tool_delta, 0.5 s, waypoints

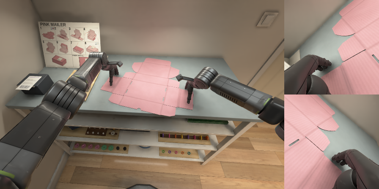R 263 533 508, -1 100 -4, 18 4 98, 96, tips 15 -12 123, 21 106 124, 3 109 125, -13 107 122, -28 104 102. L -184 533 651, -1 100 -4, -17 -4 -98, 96, tips 15 12 123, 21 -106 124, 4 -106 125, -13 -107 122, -28 -104 102. Base. Head 2 45. Camera 1409, 0 73 69, 100 0 0

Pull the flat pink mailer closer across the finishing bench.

R501494503502500499500t500500500i500500500m501493501r500500500l500500500 L499512503499500500500m500500500 B500500500 E499499
